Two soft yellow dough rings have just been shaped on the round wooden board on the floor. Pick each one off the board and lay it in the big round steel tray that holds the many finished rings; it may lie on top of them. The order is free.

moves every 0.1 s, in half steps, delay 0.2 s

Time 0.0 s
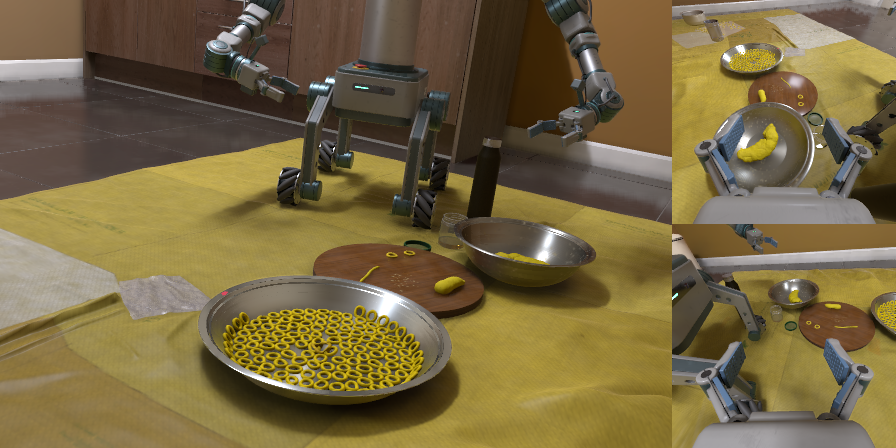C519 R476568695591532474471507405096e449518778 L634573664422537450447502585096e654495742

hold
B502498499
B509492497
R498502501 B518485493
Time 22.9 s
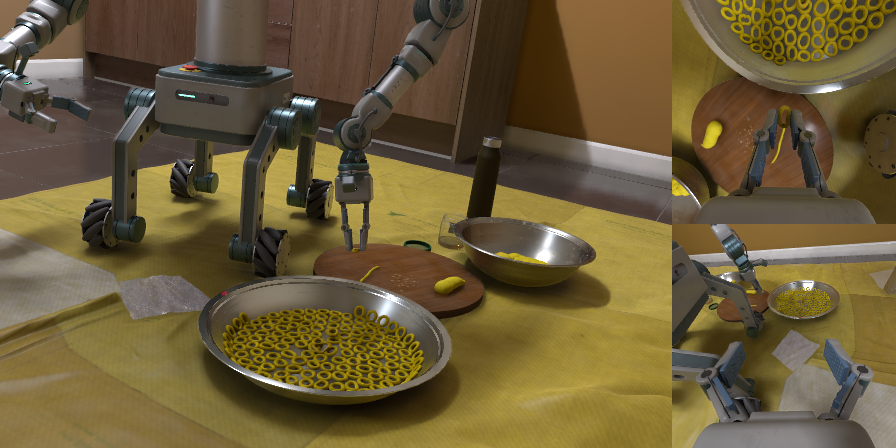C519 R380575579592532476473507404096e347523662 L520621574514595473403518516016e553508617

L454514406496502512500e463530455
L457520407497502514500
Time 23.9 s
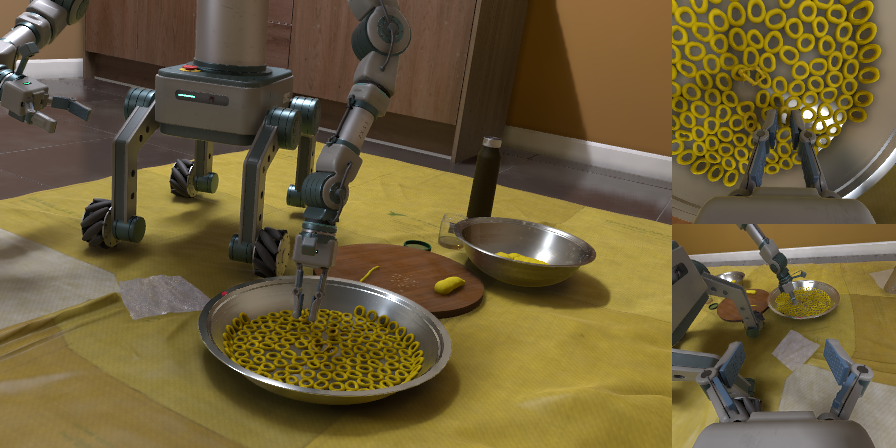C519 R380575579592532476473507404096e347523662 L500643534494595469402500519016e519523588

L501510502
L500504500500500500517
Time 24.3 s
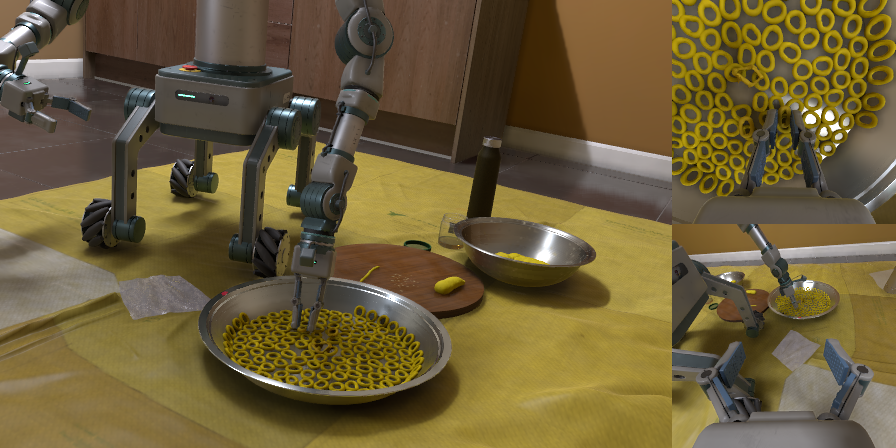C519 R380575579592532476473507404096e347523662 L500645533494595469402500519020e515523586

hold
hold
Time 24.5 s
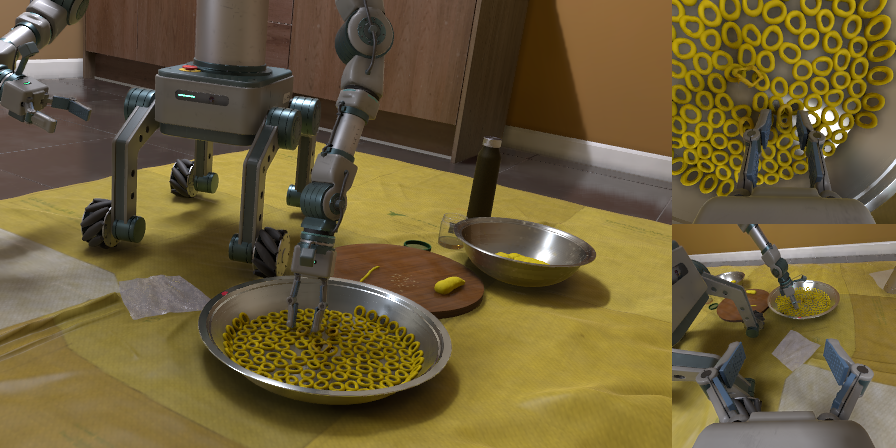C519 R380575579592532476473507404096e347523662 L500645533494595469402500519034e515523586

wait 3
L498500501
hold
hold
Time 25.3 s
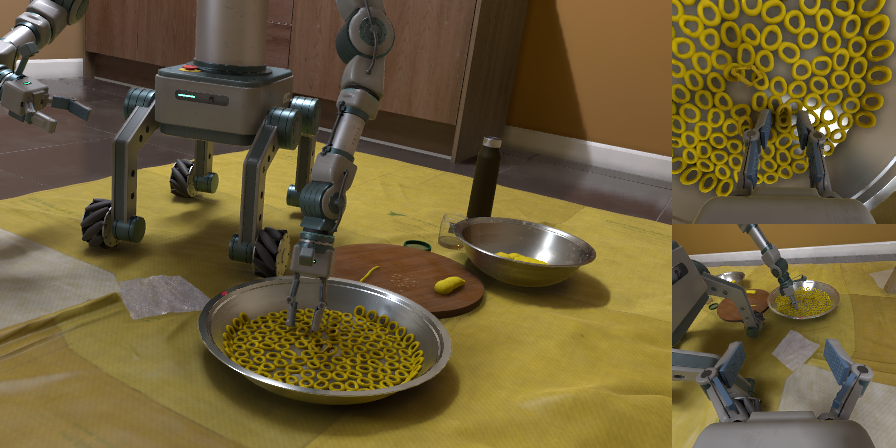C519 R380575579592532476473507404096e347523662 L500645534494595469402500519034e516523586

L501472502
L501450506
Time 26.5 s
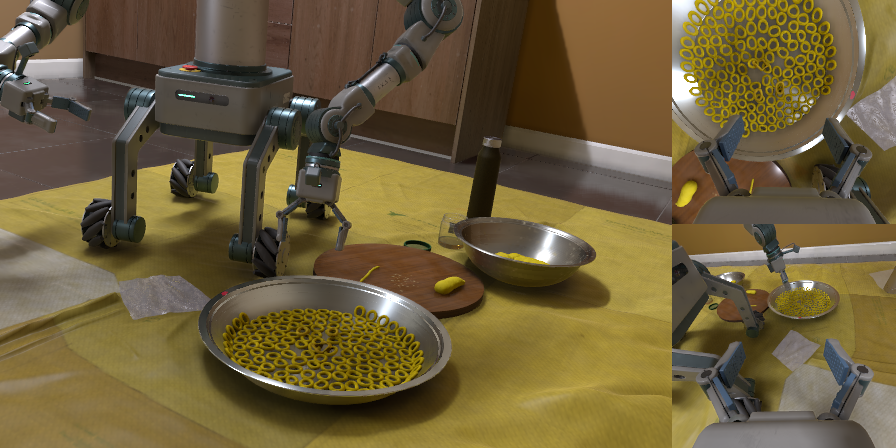C519 R380575579592532476473507404096e347523662 L499612543495595469402501519096e549510601

hold
hold
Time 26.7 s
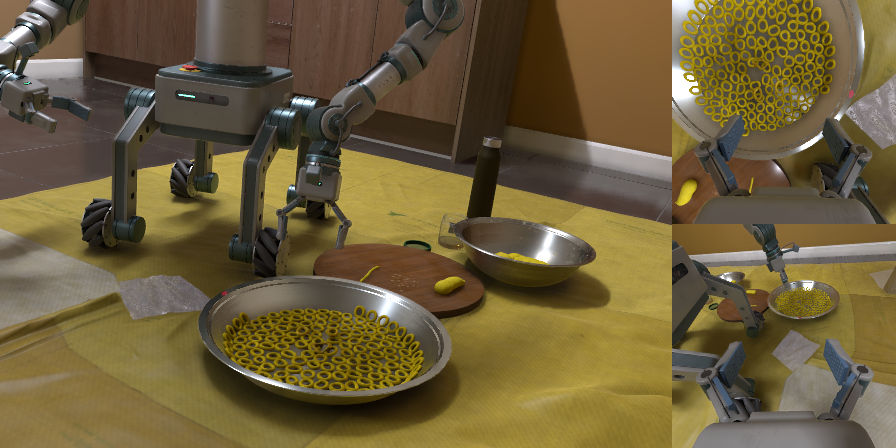C519 R380575579592532476473507404096e347523662 L499612544494595469402500519096e549510601

hold
hold
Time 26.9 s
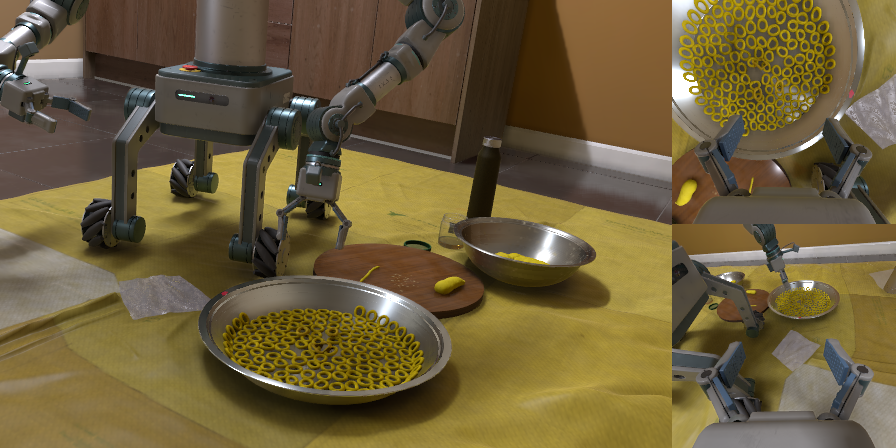C519 R380575579592532476473507404096e347523662 L499612544494595469402500519096e549510601

hold
hold
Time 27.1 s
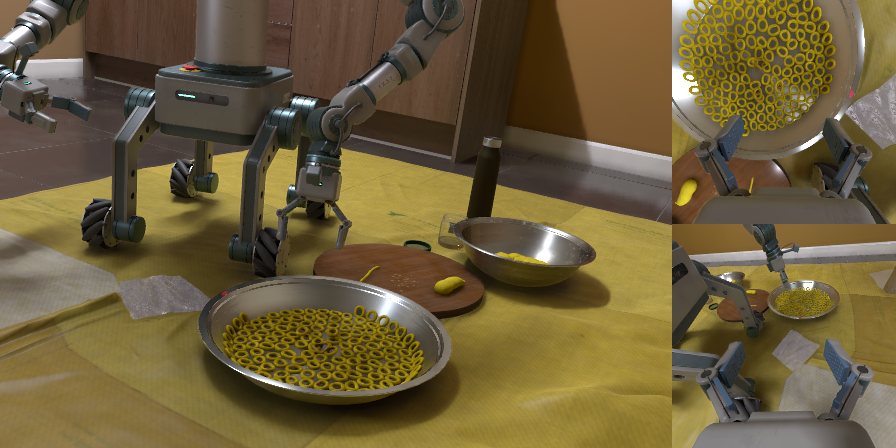C519 R380575579592532476473507404096e347523662 L499612544494595469402500519096e549510601

hold
hold
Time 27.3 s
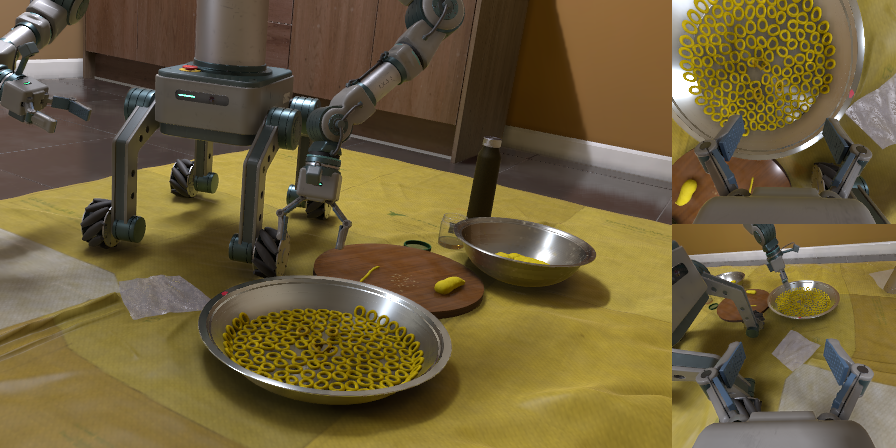C519 R380575579592532476473507404096e347523662 L499612544494595469402500519096e549510601

hold
hold
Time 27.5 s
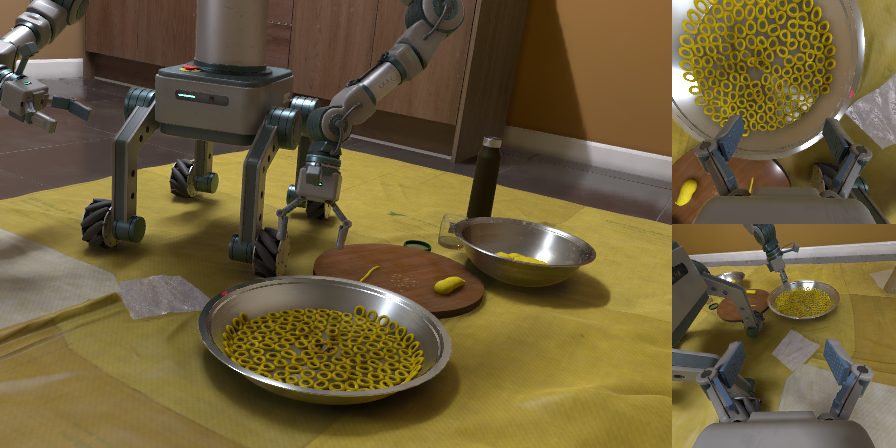C519 R380575579592532476473507404096e347523662 L499612544494595469402500519096e549510601

done
